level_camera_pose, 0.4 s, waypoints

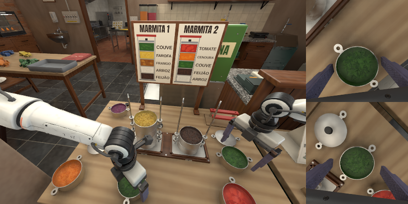R 360 471 266, 0 100 0, 42 0 -91, 128. L -81 514 171, 0 100 0, 73 0 -68, 128. Base. Head 0 37. Camera 548, 0 61 80, 100 0 0
R590618317500600500542500409128 L480629293500600500573500432128 B500500500 E500500

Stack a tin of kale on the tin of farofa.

R590618317500600500543500410128 L480629293500600500573500432097 B499500500 E497499
